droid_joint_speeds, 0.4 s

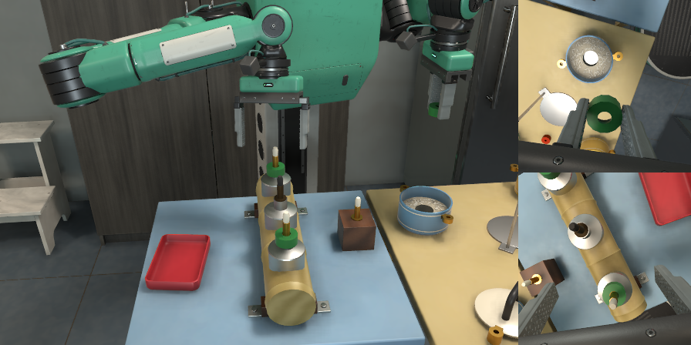R joints 93 52 -76 133 -94 104 -71, 457 -218 211, 26 -10 -96, -50 -87 -5, 110. L joints 133 30 -121 113 -58 72 150, 490 111 243, 0 0 -100, -99 14 0, 36. Torso joints 525. Camera 1273 -453 627, -84 21 -49, 27 96 -4

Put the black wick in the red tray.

[0.48, -0.34, -0.54, 0.05, -0.22, 0.03, 0.43, 0.00, 0.00, 0.00, 0.00, 0.00, 0.00, 0.00, 0.00, 0.77, 0.000]
